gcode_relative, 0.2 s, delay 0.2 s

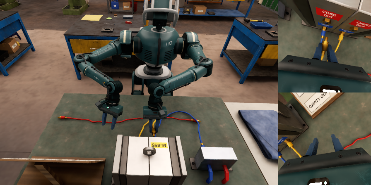R 564 -276 966, 39 -19 -90, -44 -90 0, 45. L 596 -43 976, 39 0 -92, 1 -100 0, 18. Base. Camera 1055 -124 1639, -74 1 -67, -1 100 2

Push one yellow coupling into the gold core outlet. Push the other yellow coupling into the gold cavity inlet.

T1 G91 G1 X-0.2 Y-0.4 Z-0.1
T2 G91 G1 X0.2 Y-0.1 Z0.1 A0.0 B0.0 C0.0 S0.0
